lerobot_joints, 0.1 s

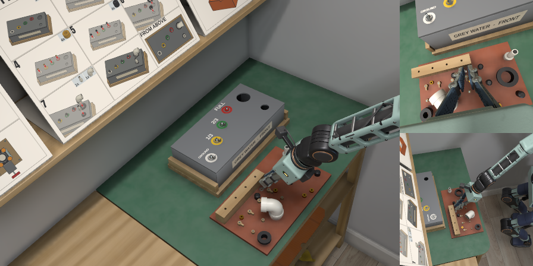R joints -30 22 -2 116 -19 11 26, 544 253 852, 50 18 -85, 35 -94 0, 12. Torso joints 228. Base. Camera -103 726 1871, 64 -28 -71, -49 -87 -10
{"j1.pos": -29.6, "j2.pos": 21.6, "j3.pos": -1.5, "j4.pos": 115.9, "j5.pos": -19.2, "j6.pos": 11.4, "j7.pos": 25.8, "grip.pos": 9, "t1.pos": 228.2, "forward.pos": 0.0, "left.pos": 0.0, "turn_left.pos": 0.0}

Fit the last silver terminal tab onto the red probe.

{"j1.pos": -30.5, "j2.pos": 22.1, "j3.pos": -2.5, "j4.pos": 116.2, "j5.pos": -19.5, "j6.pos": 10.7, "j7.pos": 26.5, "grip.pos": 9, "t1.pos": 228.2, "forward.pos": 0.0, "left.pos": 0.0, "turn_left.pos": 0.0}
